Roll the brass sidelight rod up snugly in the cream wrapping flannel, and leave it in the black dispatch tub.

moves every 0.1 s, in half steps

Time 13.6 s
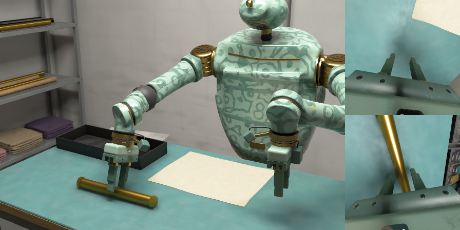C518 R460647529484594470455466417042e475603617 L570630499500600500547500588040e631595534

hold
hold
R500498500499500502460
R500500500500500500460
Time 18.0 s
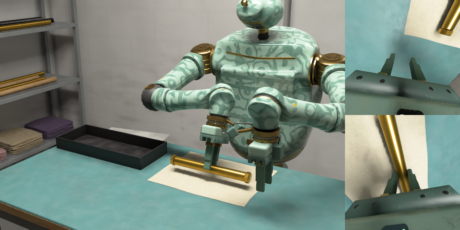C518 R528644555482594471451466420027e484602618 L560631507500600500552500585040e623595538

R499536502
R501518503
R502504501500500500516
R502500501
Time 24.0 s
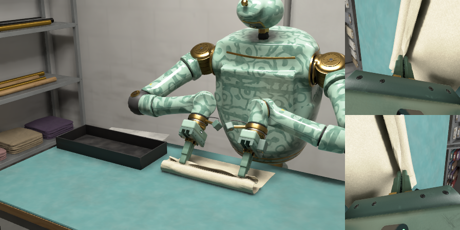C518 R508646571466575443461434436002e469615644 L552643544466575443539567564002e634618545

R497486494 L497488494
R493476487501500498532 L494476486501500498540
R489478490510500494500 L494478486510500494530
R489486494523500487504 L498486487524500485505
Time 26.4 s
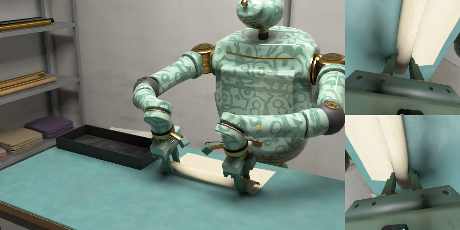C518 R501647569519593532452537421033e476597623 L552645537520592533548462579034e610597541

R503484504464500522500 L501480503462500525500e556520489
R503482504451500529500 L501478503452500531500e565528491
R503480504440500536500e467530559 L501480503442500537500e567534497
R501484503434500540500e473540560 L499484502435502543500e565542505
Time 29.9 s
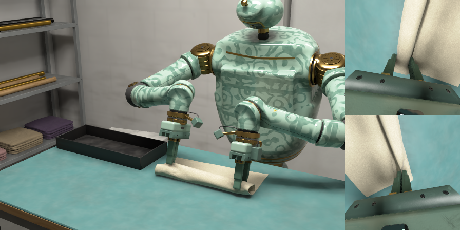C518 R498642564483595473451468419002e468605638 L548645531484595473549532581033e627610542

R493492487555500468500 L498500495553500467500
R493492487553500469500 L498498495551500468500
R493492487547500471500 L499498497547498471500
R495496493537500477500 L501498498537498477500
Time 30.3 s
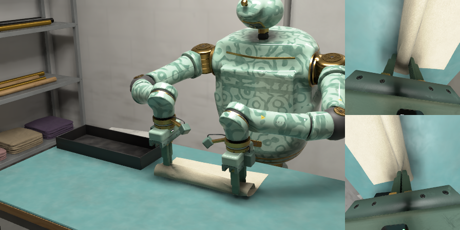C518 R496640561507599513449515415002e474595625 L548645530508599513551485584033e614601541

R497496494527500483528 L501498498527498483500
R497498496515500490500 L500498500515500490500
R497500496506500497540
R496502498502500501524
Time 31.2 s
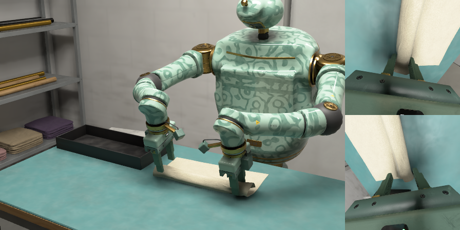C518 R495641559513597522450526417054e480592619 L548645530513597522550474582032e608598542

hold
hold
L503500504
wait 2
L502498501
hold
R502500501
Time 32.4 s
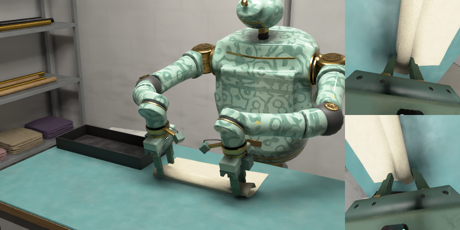C518 R495644560514597522450526417051e479595620 L548645530513597522550474583032e609598542

R505524507
R504514505
R501506503
R501502503500500500497
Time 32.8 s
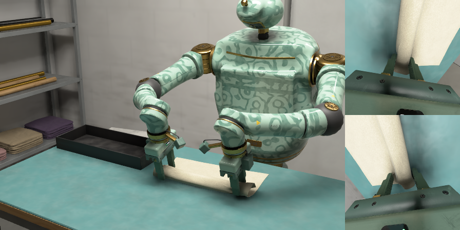C518 R496648561514597522450526417051e479597621 L548645530514597522550474583032e609598542

hold
hold
R500498500
R500498500500500500460
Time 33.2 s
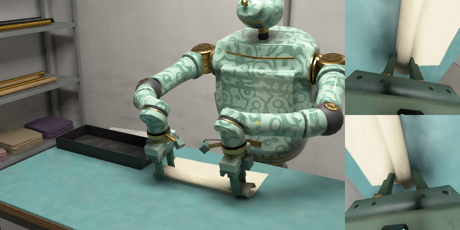C518 R496648561514597522450526417035e479597621 L548645530514597522550474583032e609598542

R502498501500500500460
R502498501500500500490
R502498501499500502490
R500498500499500502490
hold
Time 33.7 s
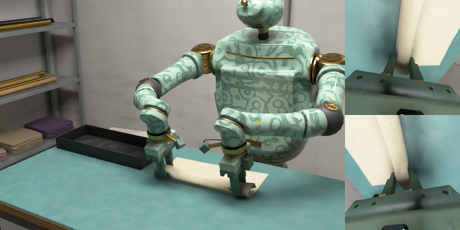C518 R496648561513597522450526417033e479597620 L548645530513597521551475582032e609598542

hold
R502498501500502500500
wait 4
L501496503
hold
hold
L499498502
hold
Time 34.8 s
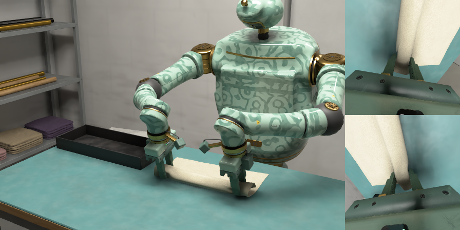C518 R496648561514597522450526417033e479597620 L548645530514597521550475582032e609598542

R502498501497500501500
R502490501490500506500 L501494503493498505500
R502482501480502512500 L500488504483498511500
R504476505467502519500 L500480504469500520500
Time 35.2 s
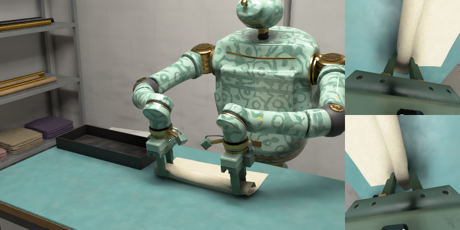C518 R496646561508599513449515415033e477597623 L548644530508599513551485584032e612598541

R505474507457502525500 L500476504459500526500
R505476507447500531500e461528561 L500478504451500533500e564534495
R505480507440500536500e469540563 L500480504445500536500
R506488505438500537500 L498488504441500539500
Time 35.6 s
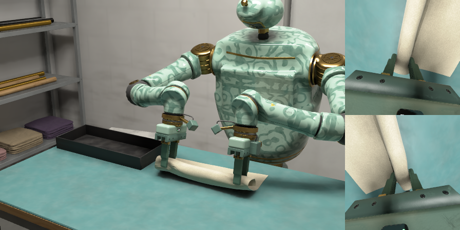C518 R496643562488598482449478417033e469602635 L548640531489597480551523583032e624604540

R504492502435500538500 L499492502441500539500
R504500500441498535500 L497500501446500535500
R503504499447498531500 L496504500454500532500
R502508496457500525500 L496508500464500526500
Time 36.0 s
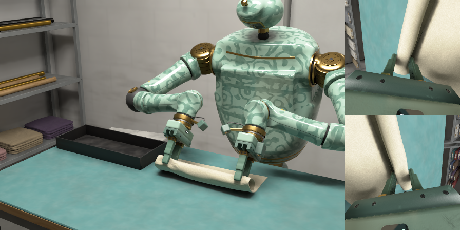C518 R496643563465574443461433437033e467612645 L548640530465574442539568563033e634614543

R502510496467500519500 L496510500471500521500
R499510493480498512500 L494510499483500511500
R497512492493498505500 L493512496495500504500
R497512489510498494500 L492512494514500494500
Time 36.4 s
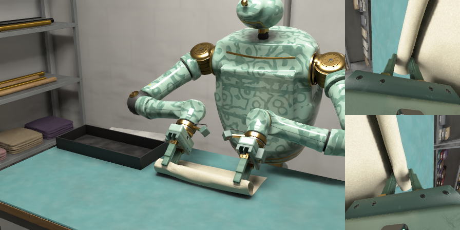C518 R495645561461566436466425444033e468616649 L547643529461565434534576555032e637619546

R496510486526500484500 L492512489529500484500
R494508486536500478500 L490510488537500477500
R496508486536500478500 L490508488539500478500
R498506490524498485500 L494504495526500484500
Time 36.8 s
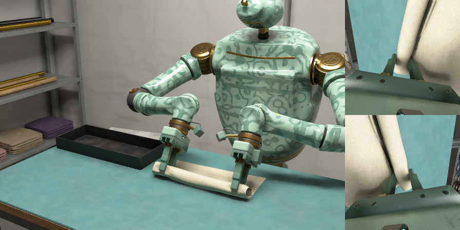C518 R494647559471583453457445429033e468612643 L546645526472583452543555571033e631614544

hold
R503502499501500498500
hold
hold
R504492505498500499511 L498500504
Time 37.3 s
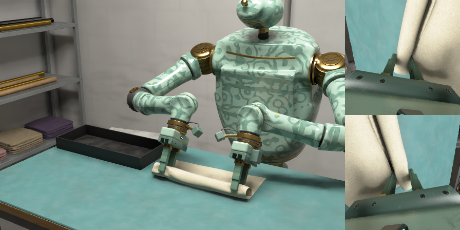C518 R494647558472585455456447428033e468611642 L546645526473584454544553572033e630613543

R507484508502500496517 L498502504499500497500
R508476511520500488500
R510466507539500478503
R510474494558500467500
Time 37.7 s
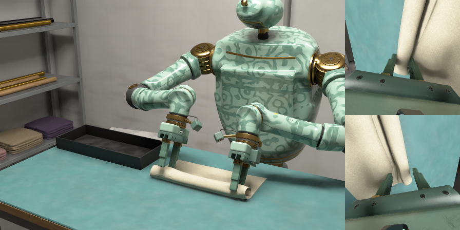C518 R495642560479592466452460422053e468605638 L545645526474585453545553572033e629613543

R509488482569500459497
R508498477564500459500 L501500498500502500500
R508500481554500465500
R507504486547500471495 L502500501
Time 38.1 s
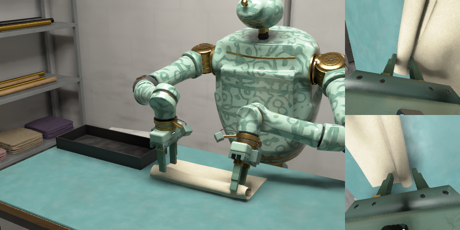C518 R497641556506599510449512415050e478594620 L545645526474585454545553572033e630613543

R506510492536500478500
R504518500524502485500
R503530508513502493500
R503534511
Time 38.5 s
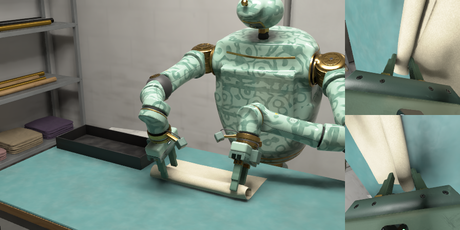C518 R498645555518594529451534420045e489592612 L545645526474585454545553572033e630613543

R505524507
R503508504499500502460
R503498504500500500460
R502496505497500501460 L502498501500500500512
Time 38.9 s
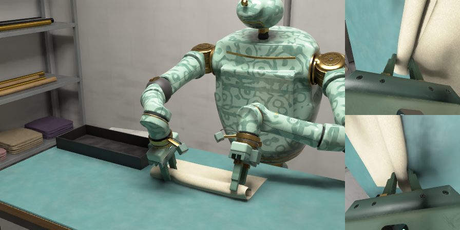C518 R499648556518594529451534420029e488595612 L545645526474585454545553572033e630613543

R502496505490500506490 L503488504501500503500
R501496503483500511490 L506484510507500499506
R501494503473500517490 L509470514523498490500
R503494504466500521500 L505464516543498475503
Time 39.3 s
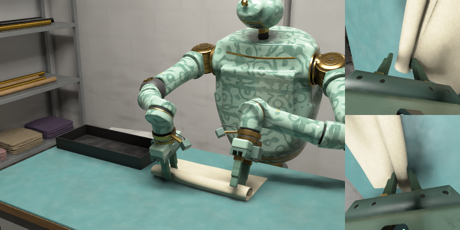C518 R499647557510598518449521416029e482596618 L546642528476588460546547575050e629611542

R503496504459500526500 L495474509559498461500
R503496504457500527500 L486488502570500453497
R501496503459498526500 L484498501567500458500
R501498503463498523500 L486500502558500467500
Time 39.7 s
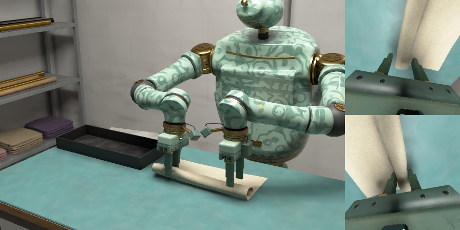C518 R499647557491599489449486415029e473601628 L544639529503600504552495585050e612597541

R504498502464500522500e485532533 L492502503549498471495
R503498504464500522500 L497508505537498477500
R503500504466498521500 L503518508524498483500
R503500504471498516500 L508528511511498492500
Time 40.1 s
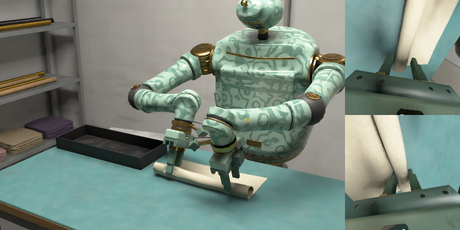C518 R500647558476590465454457422029e470607635 L543641530519593532548463579045e596592546

R504498502477500513500 L510532515504500497500
R502498501 L507522508
R502500501496500503500
hold
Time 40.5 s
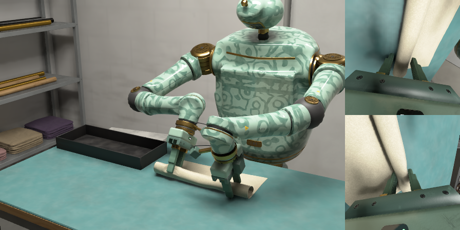C518 R500647558471585456457447427029e470609637 L544645531521592533548461578045e596595547

hold
hold
hold
L501500503500500500460
L503498504500500500460
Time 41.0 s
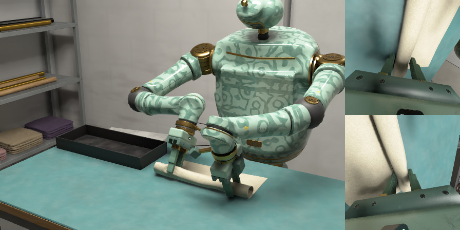C518 R500647558471585455457447427029e470609637 L544645531520592533548461579040e597595547

R501498503500500500513 L503498504499500502460
R502490505498500499500 L502498501490500506500
R504482509502500496516 L501496503481500510500
R507474513519500485500 L501496503471500516500
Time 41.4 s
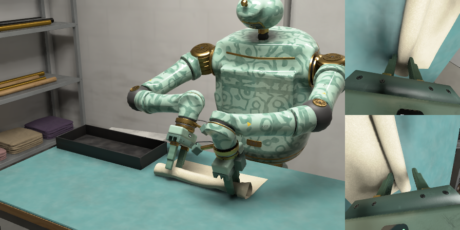C518 R500645559472585455456447427050e469609638 L544645532517595527549468581029e601596544

R509468514541500474503 L501496503464500522500
R503474506562500465500 L503496504457502527500
R499486497575500456497 L502496505451502529500e566536490
R497496492573500455500 L502498505453502529500
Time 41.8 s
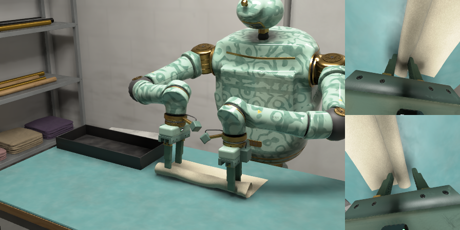C518 R501641560499600499448499415050e472597628 L545645532498600492552508585029e615601541

R499500493564500459500 L500498504456502529500
R499504497551500468495 L500498504459502526500
R501510503534502477500 L500498504460502524500
R504522509520502488500 L502498505466502523500
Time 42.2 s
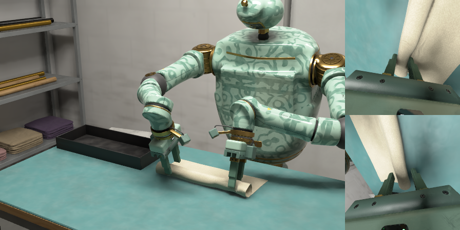C518 R501643559519593531452537420045e484591615 L545645533480591464548541577029e624608541

R508534515 L502498505472502519500
R508530515503500499500 L501498503483502511500
R503516508 L500500500491500504500
R501504503
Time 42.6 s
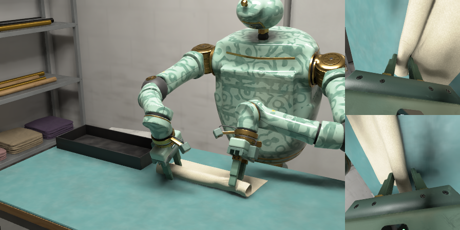C518 R502648561520592534452539421045e485594615 L545645533474585454545553572029e628612542

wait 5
L500500500
hold
hold
hold
R501498503500500500460
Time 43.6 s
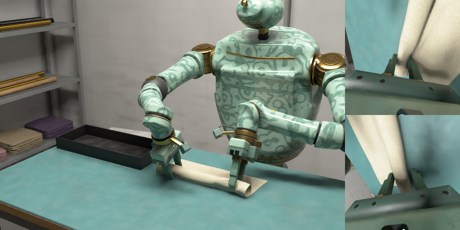C518 R502648561520592534452539421045e485594615 L545645533474585454545553572029e628612542

R503498504497500501460 L502498501500500500513
R501498503490500506471 L504492505
R501496503483500511500 L506482510504502500510
R501496503473500517500 L508472511521500491500
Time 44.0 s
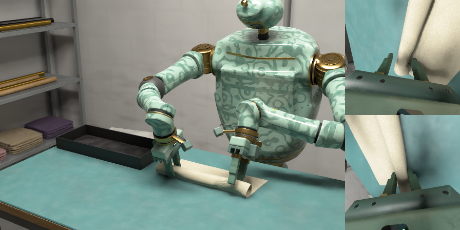C518 R502648562518594530451534420029e481595618 L545644533474585454545553572050e628611542

R501496503466500523500 L510468512542498477503
R503496504459500526500e461524548 L504476505561498462500
R503494504453500529500 L499488497573500452500
R503498504452498531500 L495496493574500453500
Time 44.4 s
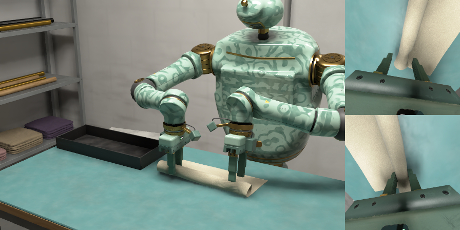C518 R502647562498600500448498415029e473599627 L546639535496600492552509585053e619599539

R503498504453498529500 L497498494569498459492
R503498504457498525500 L501506498553498469500
R503498504461500522500 L503514504535498480500
R503500504467500519500 L506526510517500489500
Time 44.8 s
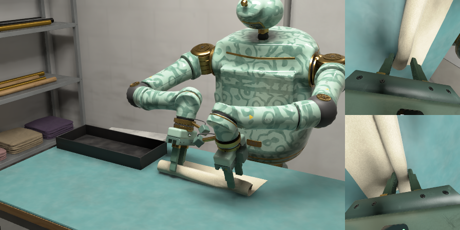C518 R502647563479593469452463420029e469605635 L545640534518593531549464580045e603592543

R504500502474498516500 L510534515
R502500501483498511500 L510528512
R502500501493500505500 L505512507500498500460
L501500503500498500460
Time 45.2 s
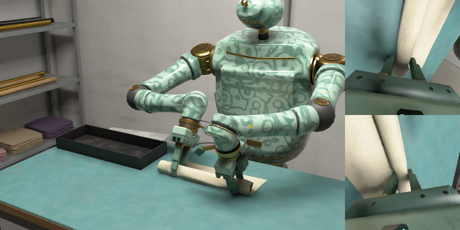C518 R503647563472586457456449426029e469608638 L547645536520592533548461579031e603595543

R502498501500500500513 L501498503500500500490
R503492504498500499500 L501498503494500503490
R506488510500500496510 L501498503484500510490e529514493
R505476512513500489500 L503496504474500516500
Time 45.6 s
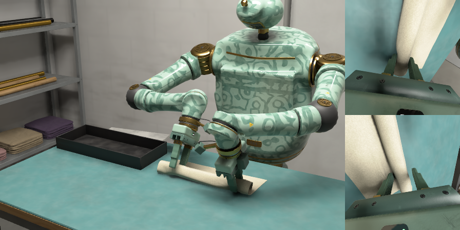C518 R503646564473586457455449426050e468607639 L547645537518594528549466580031e606596543

R506468514534500479503 L504496502467500519500
R504474509555500468500 L504496502461500522500
R501484498572500458500e524448441 L501496503454500528500
R497492492574500453500e539456430 L500496504450502530500
